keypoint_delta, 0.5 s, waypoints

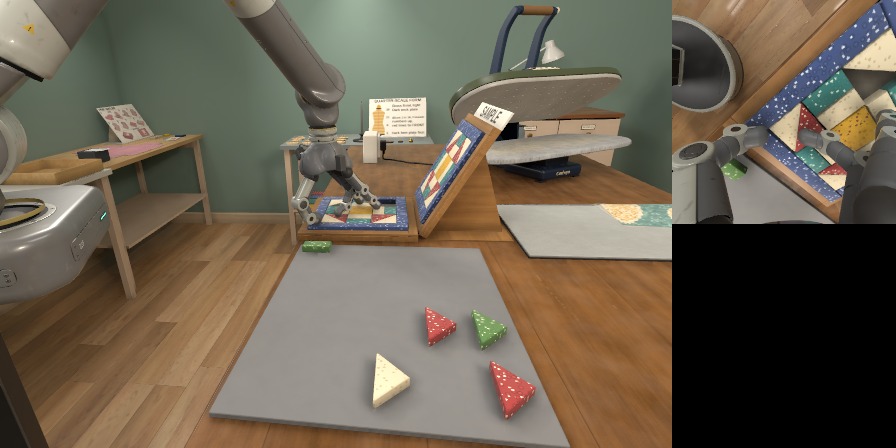R -29 307 834, 2 100 1, 79 -2 61, 36, tips 0 -31 158, 30 119 162, 0 28 161, -30 121 161. Base. Camera 340, -1 36 93, 100 4 0

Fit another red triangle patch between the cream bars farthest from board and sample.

R500489500497500497504500502t500500500i500504496m500501499r500504497 B500500500
